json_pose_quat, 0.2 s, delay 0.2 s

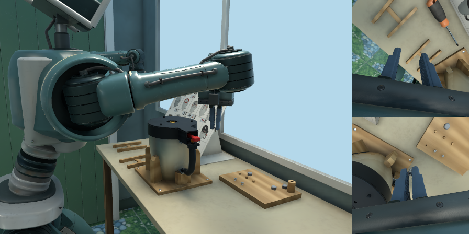R 490 -44 973, 1 0 -100, 69 -72 1, 8. L 347 334 986, 0 1 -100, 59 -81 -1, 34. Base. Camera -63 -829 1207, 45 87 -21, 89 -46 1
{"right": {"position": [0.490, -0.044, 0.973], "rotation": [0.002, 0.928, 0.373, 0.006], "gripper": 0.008}, "left": {"position": [0.347, 0.334, 0.986], "rotation": [0.003, -0.951, -0.310, -0.001], "gripper": 0.034}, "base": [0.000, 0.000, 0.000]}

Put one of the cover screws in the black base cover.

{"right": {"position": [0.425, 0.015, 1.028], "rotation": [0.001, 0.966, 0.260, 0.001], "gripper": 0.000}}
